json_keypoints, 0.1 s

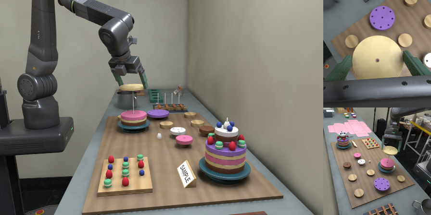R 463 -157 198, 29 44 -85, 83 -55 0, 103. Base. Camera 423 -1140 357, 15 96 -25, 99 -16 0
{"arm": {"points": [428.6, -209.6, 300.0, 412.2, -122.7, 198.4, 514.3, -190.4, 197.9]}, "base": [0.0, 0.0, 0.000]}

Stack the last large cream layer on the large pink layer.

{"arm": {"points": [429.0, -209.2, 293.6, 416.7, -125.0, 191.9, 510.6, -187.3, 191.5]}, "base": [0.0, 0.2, 0.000]}
